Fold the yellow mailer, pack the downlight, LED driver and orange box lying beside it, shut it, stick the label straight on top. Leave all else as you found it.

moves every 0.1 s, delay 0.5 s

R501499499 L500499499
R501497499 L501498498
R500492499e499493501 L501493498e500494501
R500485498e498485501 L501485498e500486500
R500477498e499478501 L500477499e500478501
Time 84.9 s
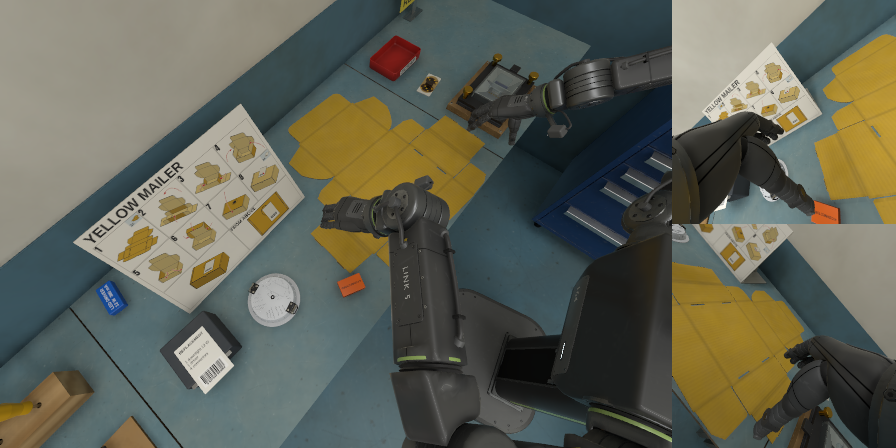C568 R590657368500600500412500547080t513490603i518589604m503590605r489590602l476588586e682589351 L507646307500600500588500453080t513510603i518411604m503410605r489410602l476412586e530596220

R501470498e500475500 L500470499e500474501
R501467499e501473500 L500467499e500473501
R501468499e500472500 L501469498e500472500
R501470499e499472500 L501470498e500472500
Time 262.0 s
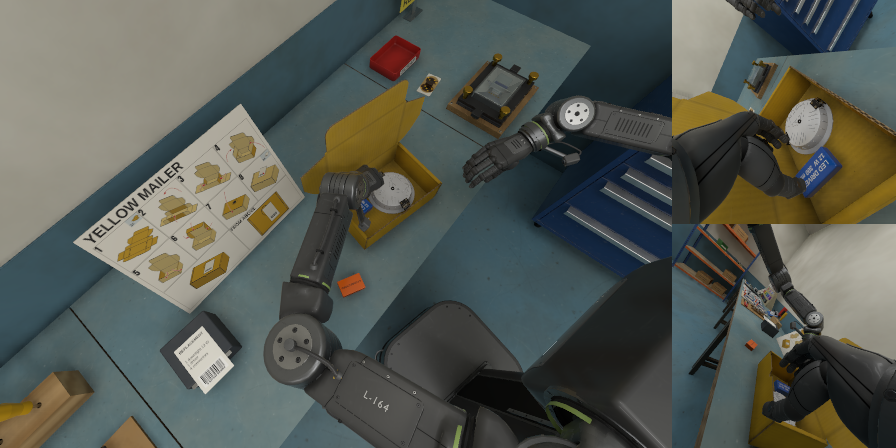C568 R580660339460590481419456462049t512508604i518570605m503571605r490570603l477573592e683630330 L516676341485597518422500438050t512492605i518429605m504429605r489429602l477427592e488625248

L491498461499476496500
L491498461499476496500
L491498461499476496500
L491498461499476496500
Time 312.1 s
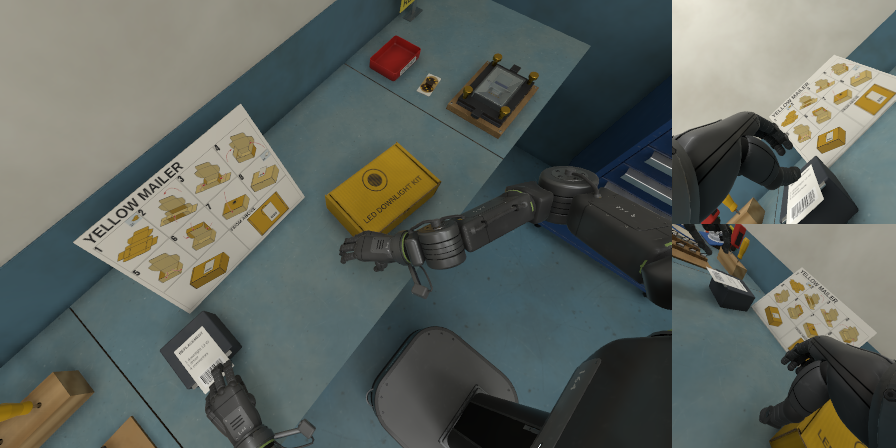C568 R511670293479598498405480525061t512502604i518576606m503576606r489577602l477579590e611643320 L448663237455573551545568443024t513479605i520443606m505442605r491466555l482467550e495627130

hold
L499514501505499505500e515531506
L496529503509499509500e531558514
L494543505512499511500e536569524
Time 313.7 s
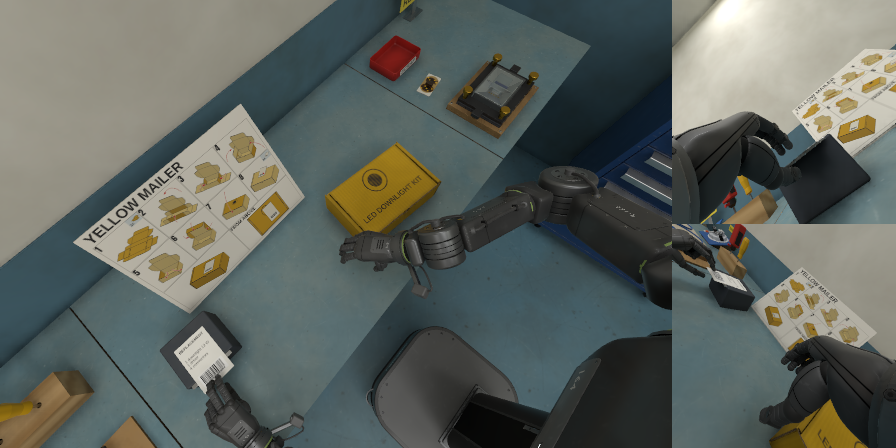C568 R511670293479598498405480525061t512502604i518576606m503576606r489577602l477579590e611643320 L438682234437547563533589467024t513479605i520442606m505442606r491466555l482467550e508652140

hold
hold
L501500501
hold
hold
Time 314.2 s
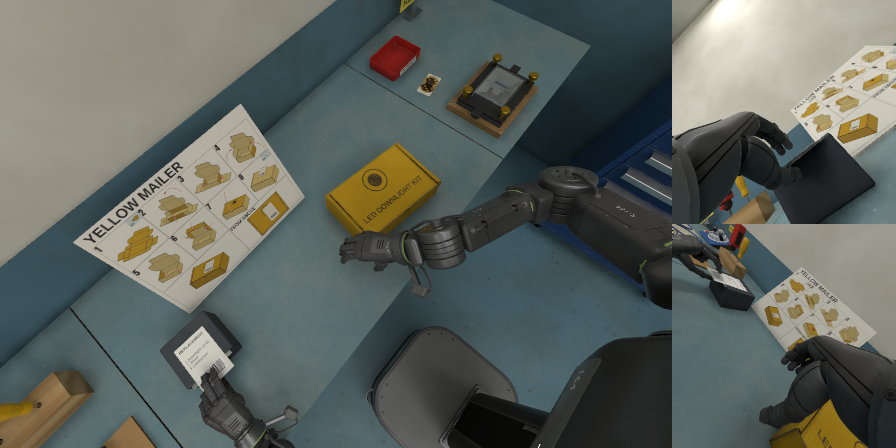C568 R511670293479598498405480525061t512502604i518576606m503576606r489577602l477579590e611643320 L435682236437547562533588467024t513479605i520442606m505442606r491466555l482467550e506653143

hold
Lt500496500i500505500m500503500
Lt500494500i500507500m500506500
Lt500494500i500507500
Lt500494500i500507500m500506500
Lt500495500i500507500m500506500
Lt500495500i500507500m500506500
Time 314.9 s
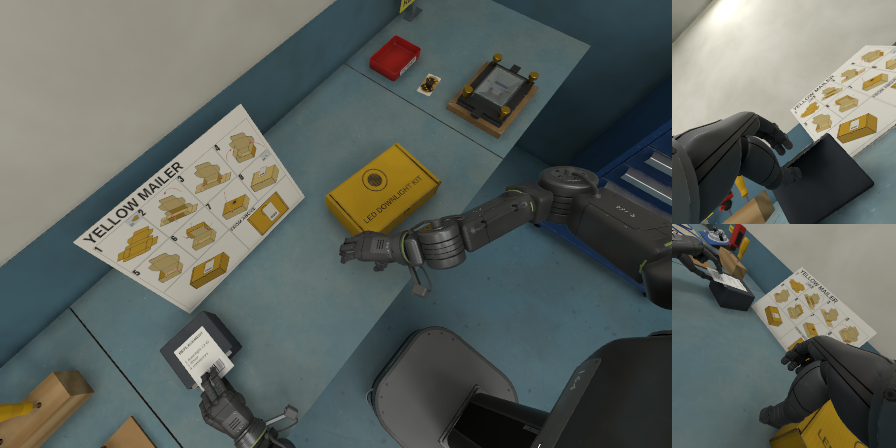C568 R511670293479598498405480525061t512502604i518576606m503576606r489577602l477579590e611643320 L435682237437547562533588467024t513479605i520443606m505442606r491466555l482467550e506653143

Lt500494500i500506499m500506500
Lt500494500m500506500
Lt500497499i499504499m500501499
L501499500t502481491i497512495m499508494r500500499l501500499
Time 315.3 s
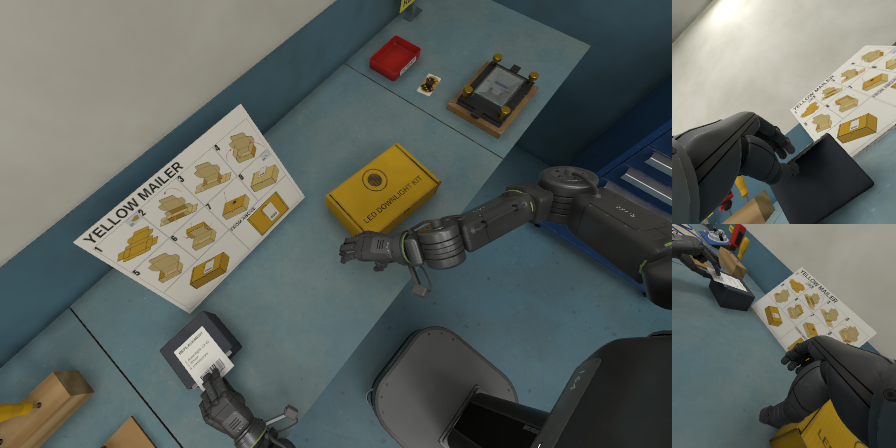C568 R511670293479598498405480525061t512502604i518576606m503576606r489577602l477579590e611643320 L435682237437547562533588467010t513472605i520451606m505449606r491466555l482467550e506653143

Lt505466479i494521490m498516489r500500498l501500498
Lt507459468i491526484m498521485r500500497
L502500499t507461470l501500498
L502500499r500500498l501500498
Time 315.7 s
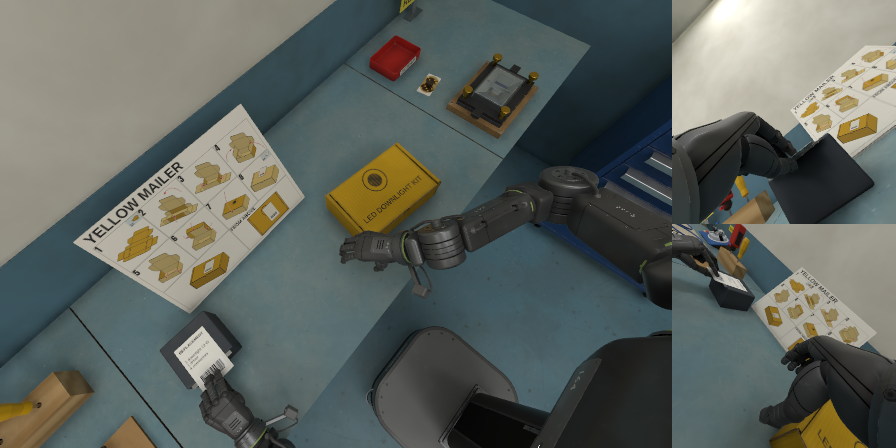C568 R511670293479598498405480525061t512502604i518576606m503576606r489577602l477579590e611643320 L435682237437547562533588467000t513468606i521455606m506455606r491466555l482467550e506653143

L502500499i491526485r500500498
Lt507462471i491526484r500500498l500500498
L502499499
L501494500r500500498l500500498
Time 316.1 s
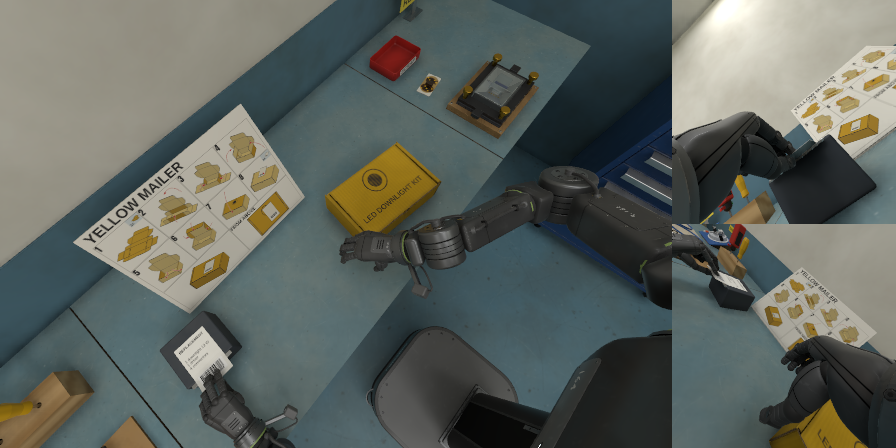C568 R511670293479598498405480525061t512502604i518576606m503576606r489577602l477579590e611643320 L435681237437546563533589468000t513464603i521457606m505456604r492467553l482467549e506653143

L501488500
L500481501
L500476500m498519487r500499498l500499498
L501470500e505499494
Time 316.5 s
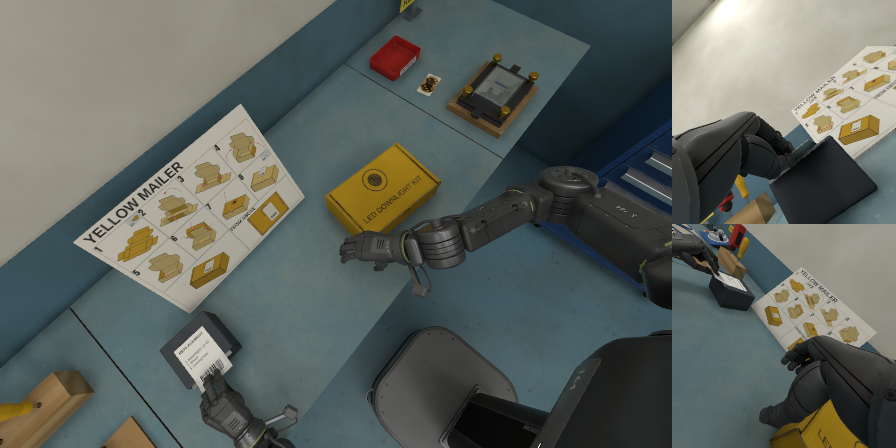C568 R511670294479598498405480525061t512502604i518576606m503576606r489577602l477579590e611643320 L435681237437546563533589468000t513464603i521457606m505456604r492467551l482467546e506653143

L502466499e506500493
L502462499e507500493
L504461497e506498491
L511463489t507463472m498521485r500499500l500499500e507492483
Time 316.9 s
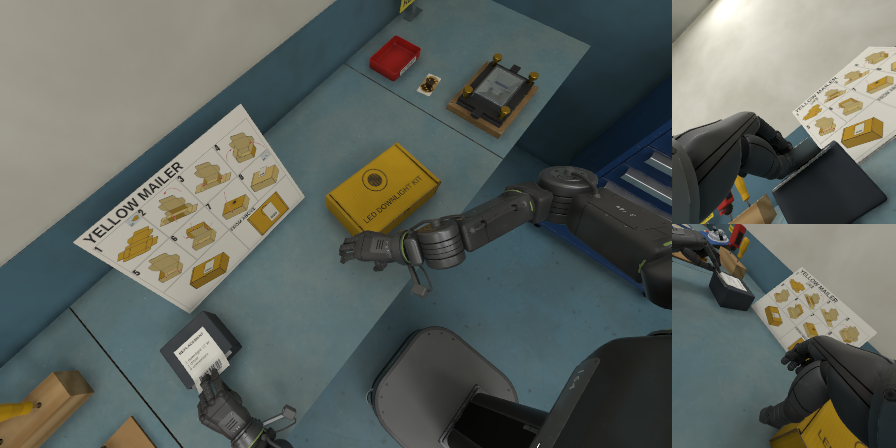C568 R511670294479598498405480525061t512502604i518576606m503576606r489577602l477579590e611643320 L435677237437547562533588467000t513463603i520458606m505457604r492467549l482467545e506653142

L521468481e510484473
L530475471e515478464
L534482468e519476463
L527490475i491526484r499499499
